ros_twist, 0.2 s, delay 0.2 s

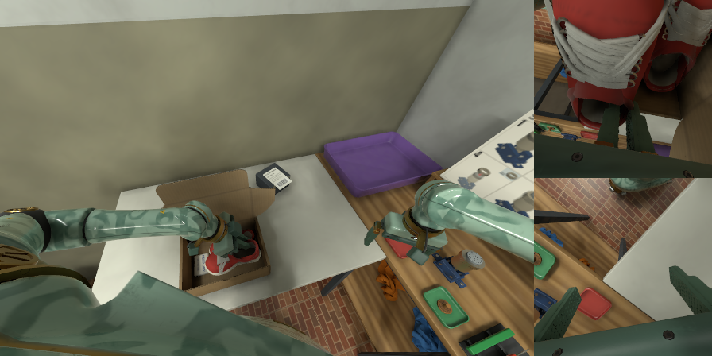R 408 -220 198, 0 0 -100, 0 100 0, 110. L 316 175 124, 27 -45 -85, 85 53 -1, 10. Base. Camera 102 27 701, 64 23 -74, 33 -94 0

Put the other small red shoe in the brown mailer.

right_twist: {linear: {x: 0.000, y: 0.000, z: 0.000}, angular: {x: 0.00, y: 0.00, z: 0.00}}
right_gripper: {position: 0.110}
left_twist: {linear: {x: -0.003, y: 0.000, z: -0.117}, angular: {x: 0.00, y: 0.00, z: 0.00}}
left_gripper: {position: 0.000}
cmd_vel: {linear: {x: 0.000, y: 0.000}, angular: {z: 0.00}}
